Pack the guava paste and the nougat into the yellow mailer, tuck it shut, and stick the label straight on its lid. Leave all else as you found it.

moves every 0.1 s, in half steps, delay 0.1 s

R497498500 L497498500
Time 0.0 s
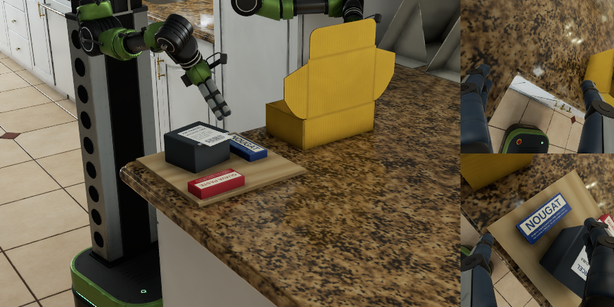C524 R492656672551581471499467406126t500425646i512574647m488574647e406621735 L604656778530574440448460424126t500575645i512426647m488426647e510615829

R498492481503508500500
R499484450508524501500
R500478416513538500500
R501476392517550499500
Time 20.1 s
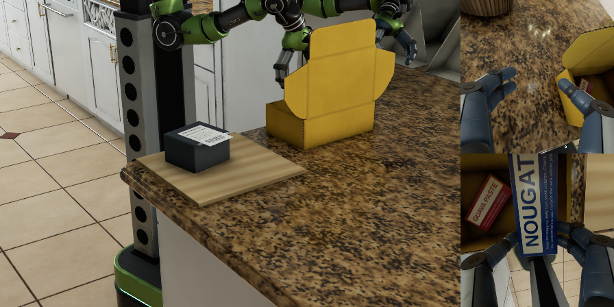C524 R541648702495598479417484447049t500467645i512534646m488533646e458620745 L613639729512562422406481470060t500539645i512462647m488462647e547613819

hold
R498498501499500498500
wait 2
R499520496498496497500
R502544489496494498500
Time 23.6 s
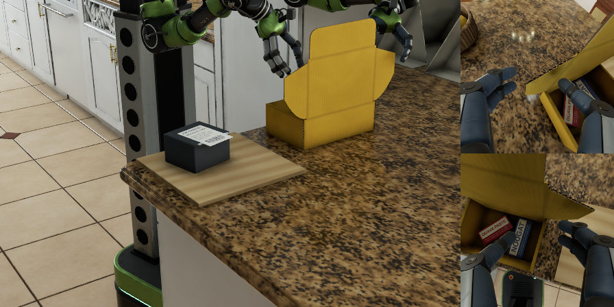C524 R535626676548582467444499417060t500460646i512538647m488538646e449620738 L602630705498559419400494497060t500539645i512462647m488462647e552604805

R500462428484470465500 L474492483499502498500
R509492438487476466500 L477494487
R515518454490484468500 L479494487
R518542476494494473500 L486496493
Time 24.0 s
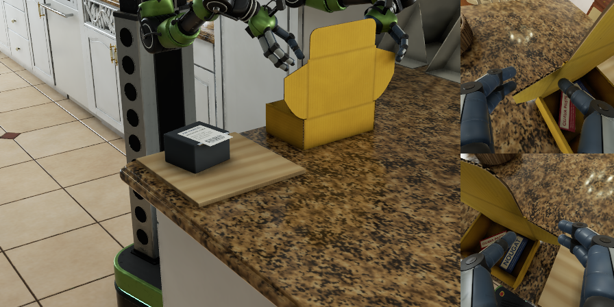C524 R536621665567568470458502409060t500460646i512538647m488538646e449619732 L598629702498559419400495498060t500539645i512462647m488462647e551605804

R516552492497500478500
R510542501
R503526505499502491500
hold
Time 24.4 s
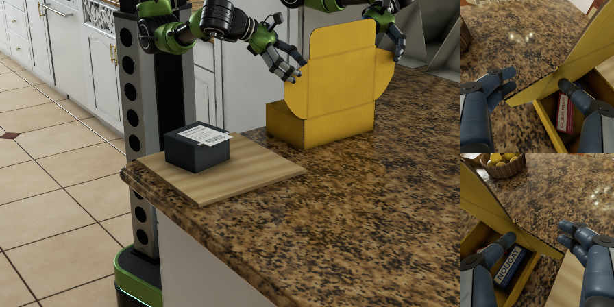C524 R539628663575560470459505409060t500460646i512538647m488538646e447620735 L597629701498559419400494499060t500539645i512462647m488462647e550605803

L498498501
hold
hold
hold
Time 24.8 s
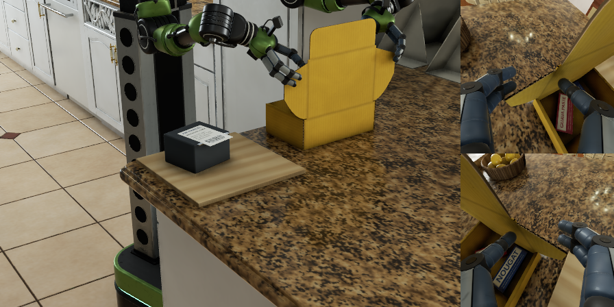C524 R539629663575559470459505409060t500460646i512538647m488538646e447620736 L597629701498559419400494499060t500539645i512462647m488462647e550605803

hold
R499498503
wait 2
R496498508500524500500t500508500i500492500m500492500 L498500511500476500500t500492500i500508500m500508500
R489500512500550500500t500512500i500488500m500488500 L499502520500450500500t500488500i500512500m500512500
R484500523500570500500t500512500i500488500m500488500 L490502528500430500500t500488500i500512500m500512500
R481496532500578500500t500513500i500488500m500497501 L479498533499422498500t500488500i500512500m500499500
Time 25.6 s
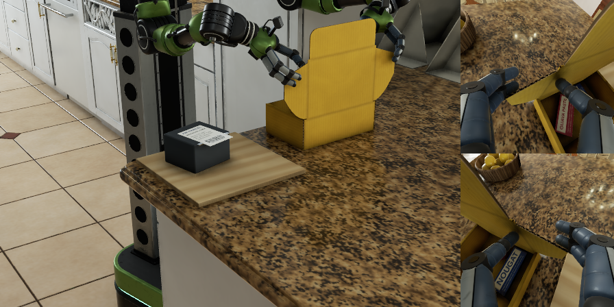C524 R538629663570559459446505416045t500468646i512530647m488530646e443622743 L597629702510559420401495484043t500531646i512470647m488470647e543611809

R487496538499576498500t500513500i500488500m500503500 L470496530499424498500t500488500i500512500
R491496537499568498500t500514500i500488500 L468496524499430498500t500488500i500512500
R497496536499550498500t500505498i500498499m500494499 L469496518497448499500t500496498i500501499m500506499
R499496534499532498500t500510495i500496497m500486497 L468498514497466499500t500492495i500504497m500514497
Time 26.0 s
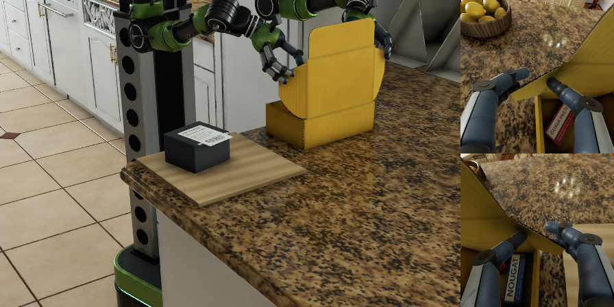C524 R536629668548559436418505443027t500480647i512516647m488532647e437624754 L594629707540559430415495447027t500519646i512484647m488467647e528619817

R505498535499514498500t500516491i500491495m500480495 L465498512497486499500t500485492i500508495m500519495
R507498539499500498500t500516492i500490495m500482495 L460498508498500501500t500485493i500511495m500518495
R511498538499486498500t500512495i500490497m500483496 L459498503500514500500t500488495i500510497m500516496
R515498536500478500500t500506498i500493498m500485496 L461498500500522500500t500493498i500507498m500514497
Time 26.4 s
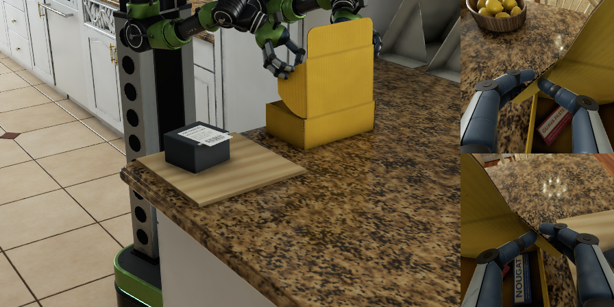C524 R536629673543559432413505450002t500495639i512509642m488519644e435624757 L589629708546559434420495440002t500505638i512491642m488480644e524620820

R517498529500474500500t500504500i500491498 L464498493500528500500i500508498
R520498523500474500500t500506499i500489497m500491498 L467498491500528500500t500494499i500510497
R516498516500480500500t500507498i500488496 Lt500493498i500512496m500506499
Rt500509497i500485494 Lt500491496i500515494
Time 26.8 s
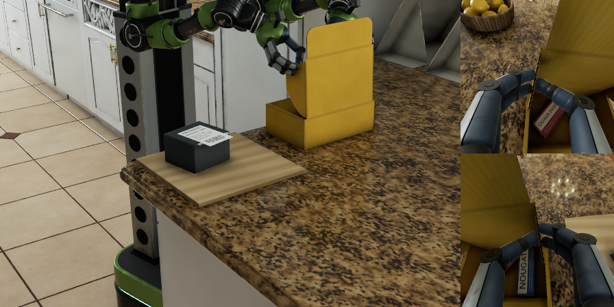C524 R539629677551559437420505440000t500495641i512511644m488511644e435624757 L584629707537559428413495451000t500504640i512489644m488488643e525620820

Rt500510496i500482493m500495499 Lt500490495i500517493
Rt500510495i500482492 Li500518493
Ri500481492 L493500500500504500500m500504499
Rt500509495 Li500519492
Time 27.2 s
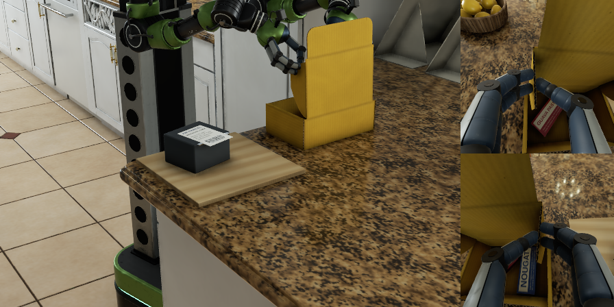C524 R540629678553559439422505437000t500495642i512512645m488511644e436624757 L583629707536559427412495453000t500504641i512488645m488488644e525620820

Rt500508496i500482492m500497499
Rt500507496i500483492m500498499 Lt500491495
R501504504499496498500i500482492 L493504500498504501500t500492496m500503500
R498508508t500507497m500498500 L492508506i500518492m500502500
R491516518499494496500t500507497m500499500 L485516517497506502500i500518493
R482526531501494494500 L477526530494508502500t500492496i500517493m500501500
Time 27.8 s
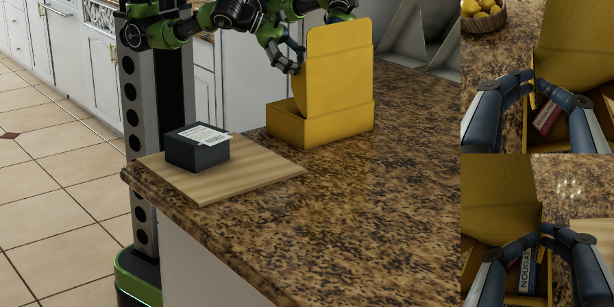C524 R539629679555557439423506437000t500495642i512511645m488511645e434624758 L583629708535558426412494453000t500504641i512488645m488488645e524620821

R475536541500492493500 L471538539492508503500
R472546545500492493500i500484494 L467546541492508503500
R473556542501492490500i500486494 L467556541493508504500t500492496i500515494
R476562540502492492500t500507496m500494497 L470562537493510504500i500513496
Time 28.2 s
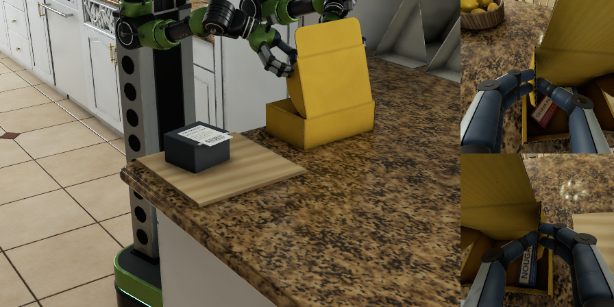C524 R535634686559554440425509434000t500494643i512511644m488511645e427624764 L579634715532554422411491456000t500505641i512489644m488488645e519622827

R479566533500492493500i500485494 L473568532493508504500i500515495m500501500
R481566529498494494500 L477566527494508502500
R485564524m500497499 L481564522494506502500
R489560519498498497500 L485560517494504499500
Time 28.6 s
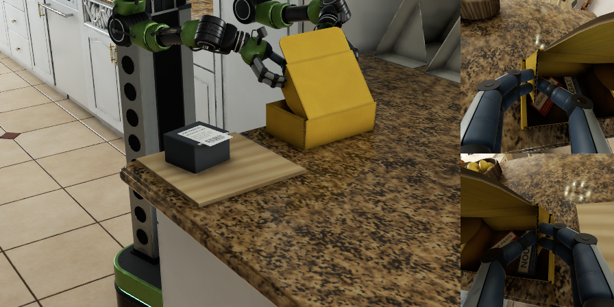C524 R531643691563551441427512432000t500493643i512510643m488509643e421623770 L575644720530551419409488459000t500505641i512489644m488487646e515624833

R493550514 L489550512
R496540508499498498500 L491540508
R498526504m500498499 L493526504
L496516501500502500500
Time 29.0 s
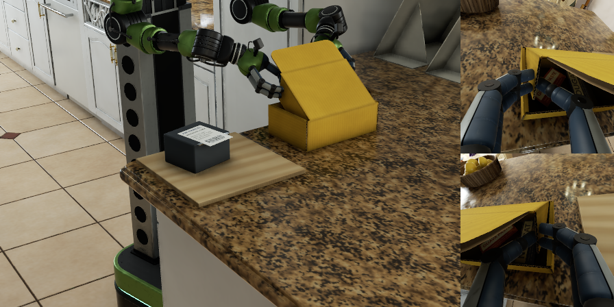C524 R530650692564549441428512432000t500493643i512509643m488509644e419622772 L574650722530550418409488460000t500505642i512489644m488487646e513624835

L496508498
hold
hold
R494500499t500507497i500490497m500499500
R486496500t500502499i500496499
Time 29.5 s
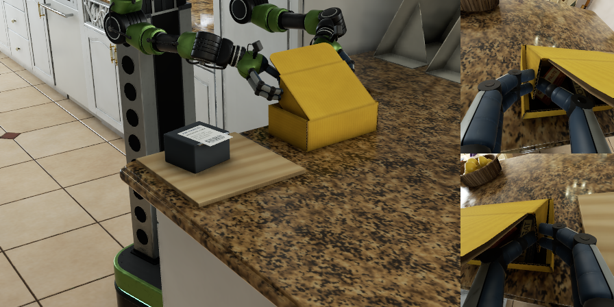C524 R530650692564549441428512432000t500493643i512509643m488509644e419622772 L574651722530549418409488459000t500505642i512490644m488487646e512624835

R473488518504500502500t500499500i500501500m500501500
R464478539509500506500t500498500i500502500m500502500
R463464563514500510500t500497500i500503500m500503500 L494502499
R470454581516500513500t500496500i500503500m500502499
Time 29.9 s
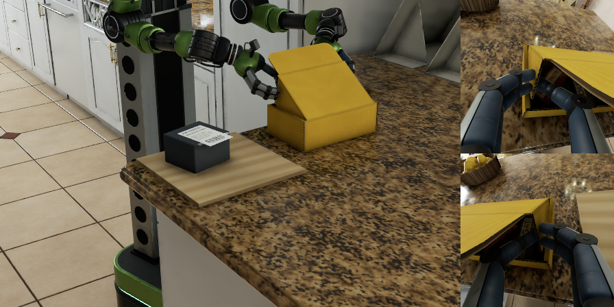C524 R525648696562553443427513433004t500491643i512511644m488512644e415621776 L575651722530549418409488460000t500505642i512490644m488487646e512624835

R485450589520500515500t500494501i500503501m500502500
R500450589521500517500t500493502i500504502m500504502
R511448589524500518500t500494502i500504502m500504502
R519444589525500519500t500495502i500504502m500504502
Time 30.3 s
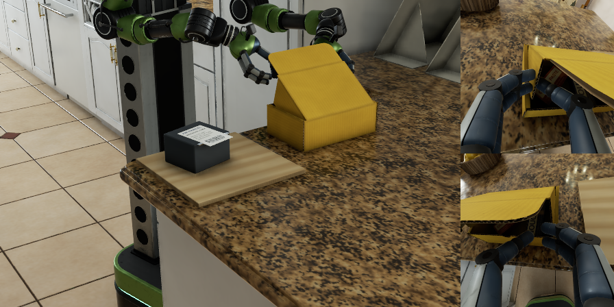C524 R524641709558563448426513434014t500484644i512515645m488515645e409619776 L574651722530549418409488460000t500505642i512490644m488487646e513624835

R528434585525500519500t500497501m500503501
R537428576525500519500 Lt500491495m500500499
R550424560525500519500t500499500
R561424544523500520500i500501500
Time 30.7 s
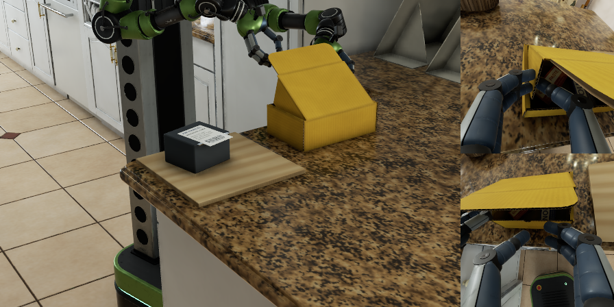C524 R529632722551575457425514435020t500481646i512518646m488518647e415622767 L574651722530549418409488460000t500505642i512490644m488487645e513624835

R571434522522500519500
R571450505519500518500 Lt500492495i500511496m500507497
R557480491
R539506483 Lt500490495i500513495m500507498
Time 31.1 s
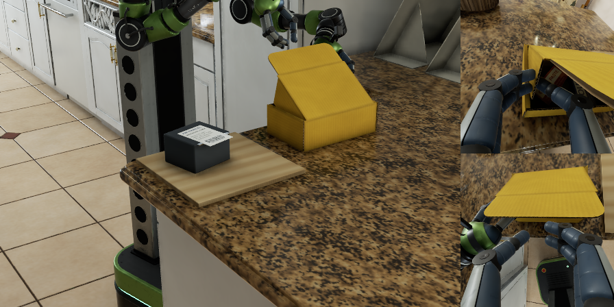C524 R539623726543584466423514437021t500480646i512519646m488518647e435624758 L574651722530549418409488460000t500505642i512490644m488488644e512624835

R520526484
R510530486499500498500 Lm500504499
R503522491
hold
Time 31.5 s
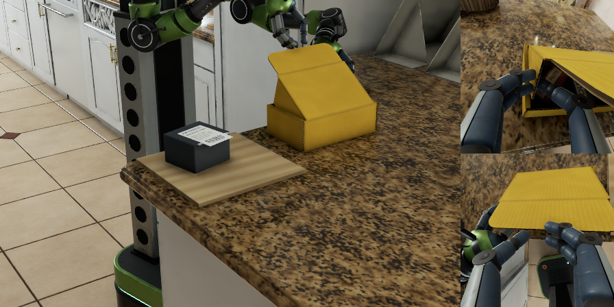C524 R543626723541585468423513437021t500480646i512519646m488518647e437624757 L574651722530549418409488460000t500506642i512491644m488488645e512624835

hold
R499504498
hold
Lt500489494m500504499
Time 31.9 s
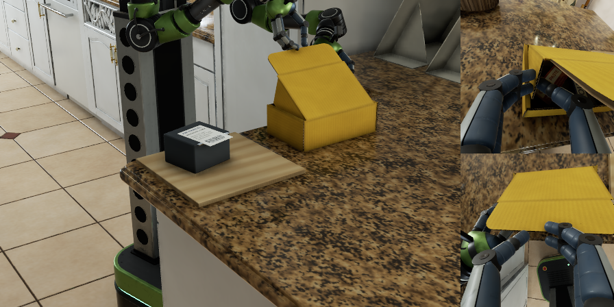C524 R544627723542585468423514437021t500480645i512519646m488518647e437624757 L574651722530549418409488460000t500506642i512491644m488488645e512624835

Rt500499500 Lt500492495i500510496m500503499
L498498504t500497499i500503499m500501500
L498496511t500501500i500499500m500499500
L495490528502504503500t500502500i500498500m500498500
L491486544503506508500t500503500i500497500m500497500
Rt500500501 L501482552505508511500t500503500i500496500m500496500
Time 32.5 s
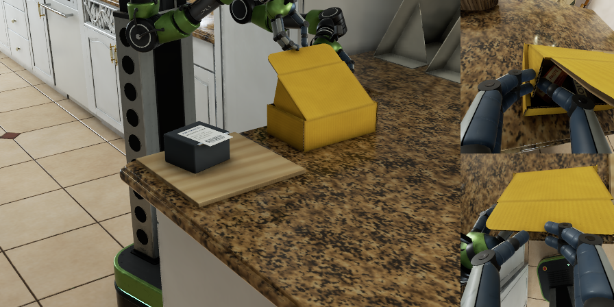C524 R544627723542585468423514437022t500479645i512519646m488518647e437624757 L574650724528550418409487461003t500509643i512489645m488487645e511624837

L517480551506508513500t500505500m500498500
L543480536507508514500t500507502i500496501m500498501
L566482516509506518500t500507502i500496501m500498501
L580482490512504518500t500506502i500496502m500498501
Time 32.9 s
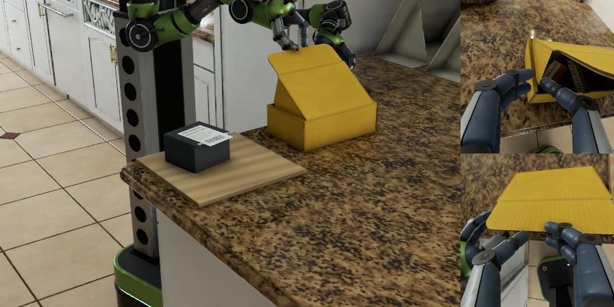C524 R543627723542585468423514437022t500480646i512519646m488518647e437624757 L577647731521555419408482464013t500515644i512485645m488484646e515624835

L586476464513504520500
L576474437515502519500m500498501
L560472417515502519500
L535476397517500518500t500501500m500499500
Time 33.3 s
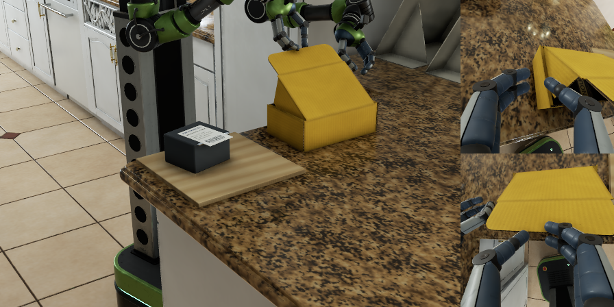C524 R544627723542585468423514437022t500480646i512519646m488518647e437624757 L590645725513562423410475464020t500519645i512481647m488482647e530620824

L513480383518500517500
L491492371517498515500
L475500365519498514500
L460512365519498514500
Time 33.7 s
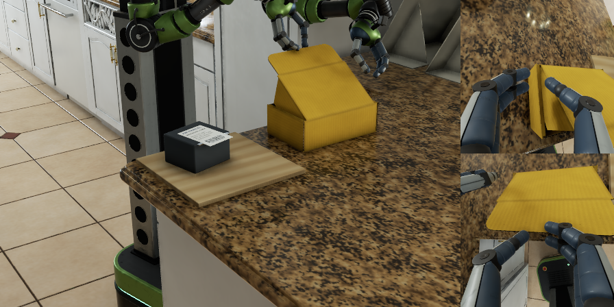C524 R544627723542585468423514437022t500480646i512519646m488518647e437624757 L593643707507570429413470462021t500520645i512481647m488481646e540612809

L451518369519498514500
L442528375518496512500
Rt500500499 L436536379518496512500
L429544391518496512500
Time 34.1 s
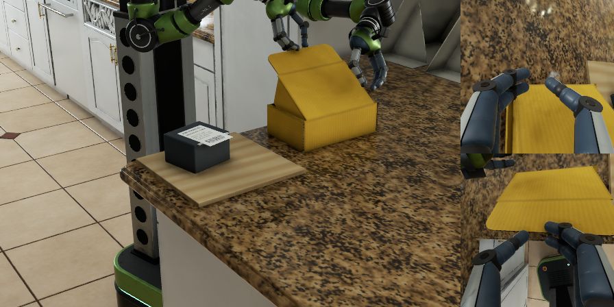C524 R544627723542585468423514437022t500479646i512519646m488518647e437624757 L585646687502577437416468457021t500520645i512481647m488481646e544603794

L426550405518494512500
Rt500501500 L427552427515494512500
R498502501499502498500 L433550451511494509500
R500510500498506497500 L446542481507496507500
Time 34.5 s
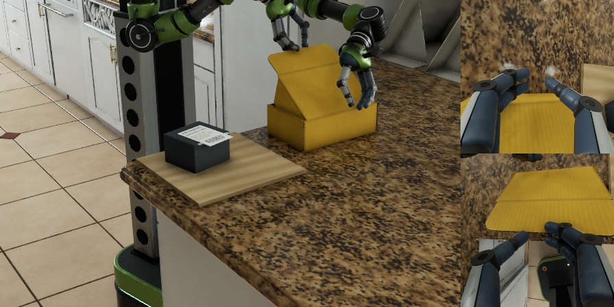C524 R544627723542585468423514437022t500479645i512519646m488518647e436624758 L574654672498583444419466452021t500520645i512481647m488481646e544593781

R502520499494508494500t500502500 L463532506
R502538499487510492500 L478520515
R502550499481508486500 L489510512500500500500
R504562495478506486500
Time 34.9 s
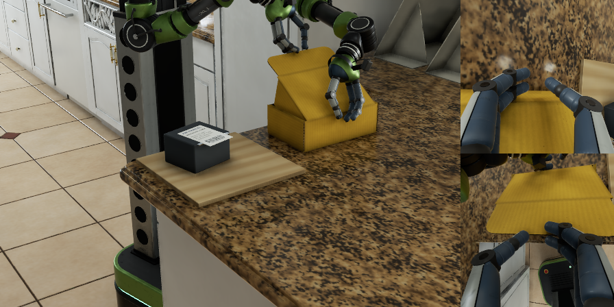C524 R544630723543582463422515440021t500481645i512519646m488519647e431624760 L569659671497584446420466450021t500520645i512481647m488481646e542594781

R509568484478506486500t500500501
R515570473
R519566468493502497500t500499502
R521558467500500500500m500501500
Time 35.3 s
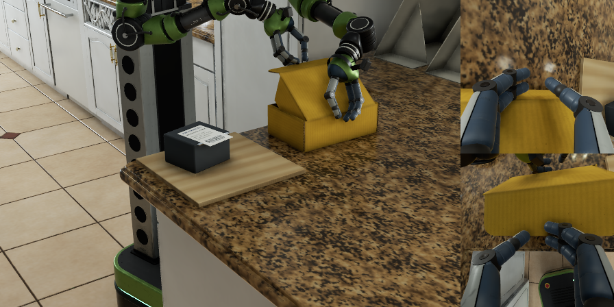C524 R545639721548575455421514440020t500481645i512517645m488518647e426624761 L569659671497584446420466451021t500520645i512481647m488481646e542594781

R523550466504500502500t500499500i500502502
R523538463504500502500i500503502
R525526462505500504500i500503502
R523514463i500504502
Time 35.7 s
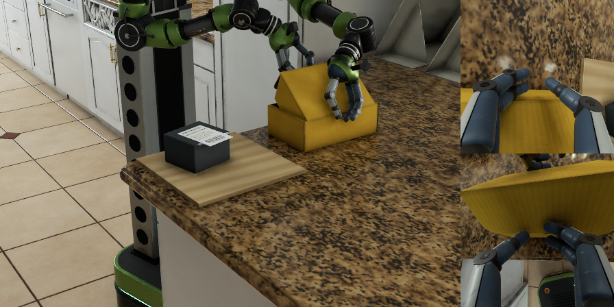C524 R548647715547577456421514441021t500480646i512517646m488519647e430624760 L569659671497584446420466451021t500520645i512481647m488481646e542594782

R521506467504498502500 L496500505m500499501
R513500479i500504502 L497480502
R506496491 L499454503
R500496500i500504502 L497436521502500503500
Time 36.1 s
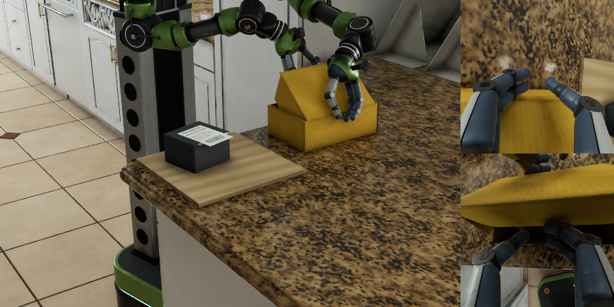C524 R551648711546578458421514440022t500480646i512518647m488519647e434624758 L568658671497584447420466450022t500520645i512481647m488480647e541595782

Ri500504501 L496426544503502505500
L493430565504502507500
L493432572504504507500m500501499
Ri500504501 L491438576507504507500
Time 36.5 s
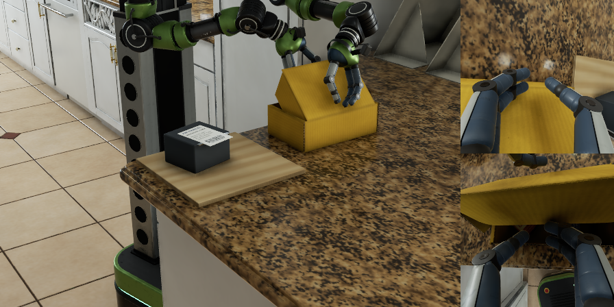C524 R551648711546578458421514440022t500480646i512519647m488519647e434624758 L568647677495585448421465450022t500520645i512481647m488480647e539602790

L488444578507504507500
L486450579507504507500
L486454577506504508500
L489468556
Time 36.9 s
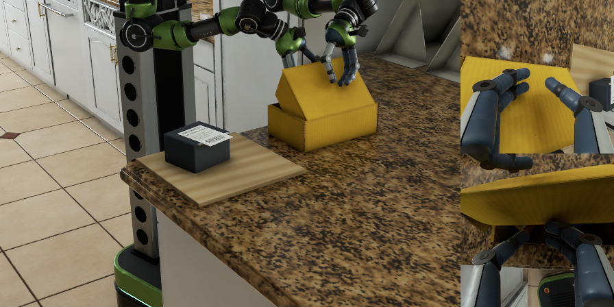C524 R551648711546578458421514440022t500480646i512519647m488519647e434624758 L566638689491587451421464451021t500520645i512481647m488481646e537608797

L493482533
L497492514
Ri500504500
hold
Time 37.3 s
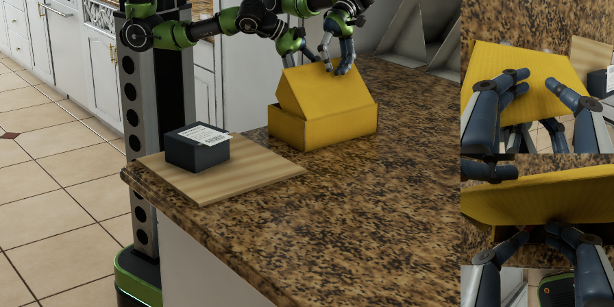C524 R551648711546578458421514440023t500480646i512519647m488519647e434624758 L565635695488587452421462451021t500520645i512481647m488481646e536609800

hold
R506500498504500502500t500492500i500513501m500508500 L496502505
R512500499507500507500t500488500i500518501m500512500 L491508508500502500500
R509506503i500518500m500510500 L487514516
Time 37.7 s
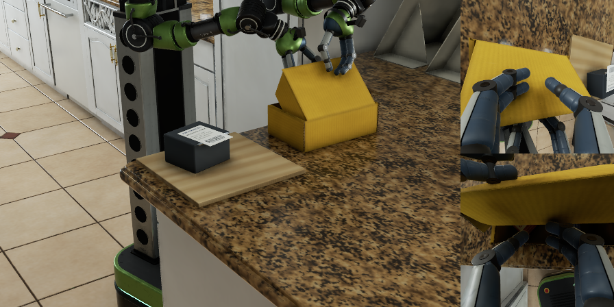C524 R552648711546579458421514440031t500475646i512524646m488523647e435624758 L565635695488587452421462451021t500520645i512481647m488481646e536610800

R501514512505500504500i500515500 L483520521
R492520517 L481524525
R486518522i500506500 L480526528
R482512527500500500500i500502500 L480530528m500499501
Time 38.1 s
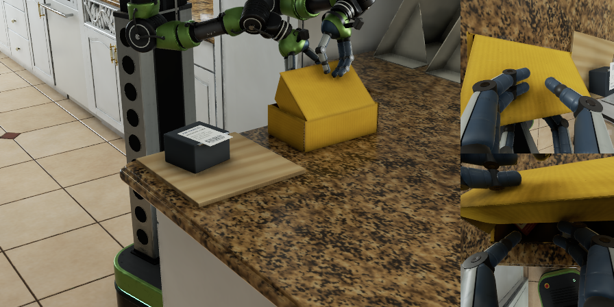C524 R552650712543581461421514441050t500468646i512539646m488531647e435624758 L563638698488587452421462452021t500520645i512481647m488482646e534612803

R480506531i500499500 L482536527
R476494540i500497501 L482542527
R469486543499500503500i500496501 L483546526m500498501
R446484524493506512500i500495500 L485550524m500497501
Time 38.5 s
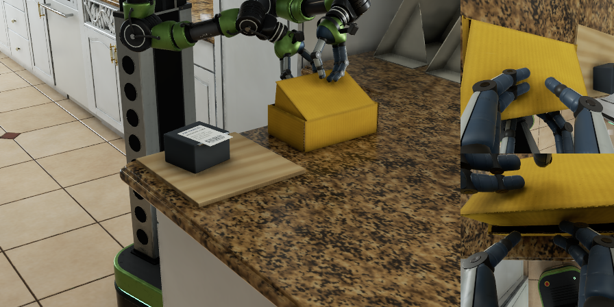C524 R549651717543581461420514441049t500468646i512538647m488531647e430624760 L561643701488587452421462452021t500520645i512481647m488483646e531614807

R423486496490514524500i500495500 L486550522
R411482461485522534500i500495500 L488548518
R409472433483528543500i500497500 L490542514m500496501
R418464410482534548500 L494534509
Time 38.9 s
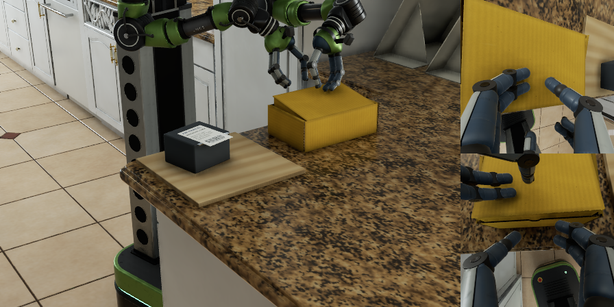C524 R537649716530583453416501446047t500468646i512532647m488531647e427624761 L559651704488587452421462452021t500520645i512481647m488482646e529616810

R427458392481538554500 L497526507
R435466382480540557500 L498516504m500495502
R441476376481542558500 L499506503
R444492374482542560500 L501488502
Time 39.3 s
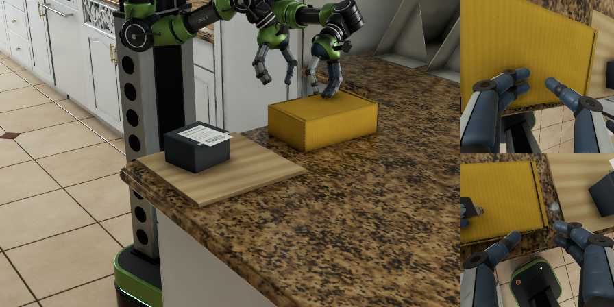C524 R525644699497582442411472465046t500468646i512531647m488531647e439624756 L559655705488587452421462452021t500520645i512481647m488482646e529616810

R446504373481542561500 L503474501
R448518373481542561500 L511462495504502502500m500494501
R450528375481540561500 L521460488507502503500m500499500
R450536379481540561500 L532464483511504505500m500502499
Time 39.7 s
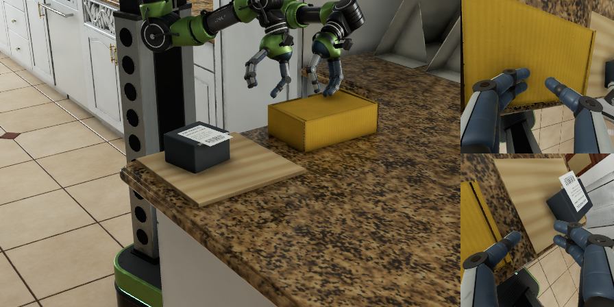C524 R516645679459568440420441488046t500468646i512531647m488531647e454621748 L560651705487587453421462452023t500520645i512481647m488478648e530615809

R452542383481538561500 L542472477512506507500m500503499
R454542389481536558500 L548476475513506508500
R457542396484532554500 L553480472514508510500
R460538411485528549500 L555480470516508509500
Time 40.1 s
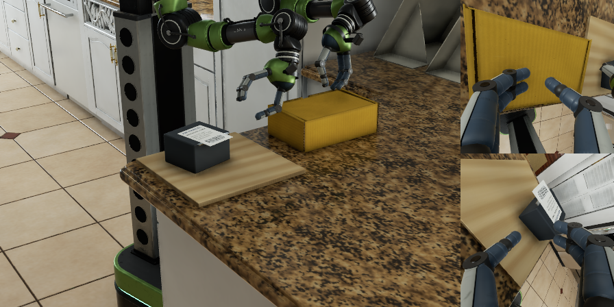C524 R508651661428544447443419510046t500468646i512531647m488531647e467615737 L566647701482590459421462451022t500520645i512481647m488480647e538609800

R463536424486524543500 L555480470516508509500m500501500
R466534436488520537500 L556480472516506509500
R472528447490516531500 L553482474514506507500
R480518467 L538486482511504505500
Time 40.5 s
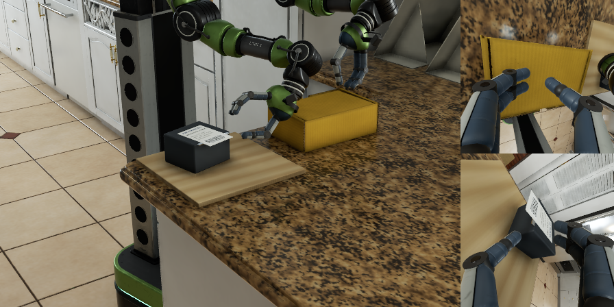C524 R502656648413521455466409523046t500468646i512531647m488531647e478606726 L575645696476592468421462452021t500520645i512481647m488481647e549597789

R487508485
R493502497499502503500
hold
L496496505500500500500
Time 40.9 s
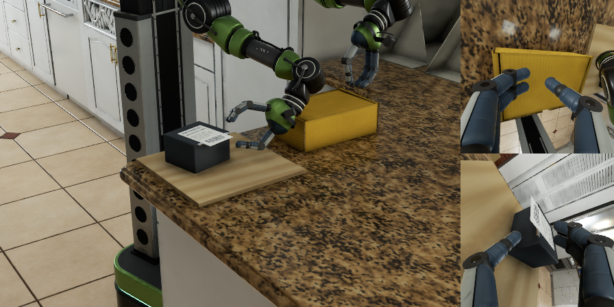C524 R501658645410514458473407526046t500468646i512531647m488531647e481602722 L579644694474592472421463451021t500520645i512481647m488481647e552592786

hold
hold
R488498489t500505500i500495500m500496500
R474498476m500495500
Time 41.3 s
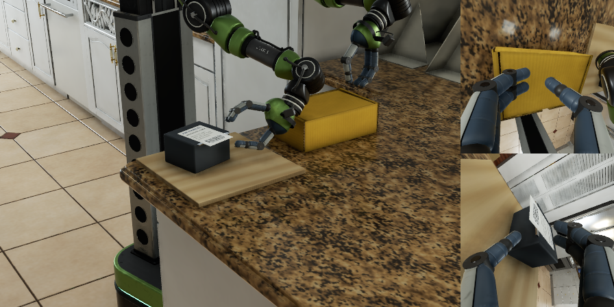C524 R501658645410514458473407526046t500468646i512531647m488531647e481602722 L579644694474592472421463451021t500520645i512481647m488481647e552592786

R463498467t500506500i500495500m500495500
R459498465t500506500i500495500m500495500
R460498466t500506500i500495500m500495500
R464498469t500506500i500495500m500495500
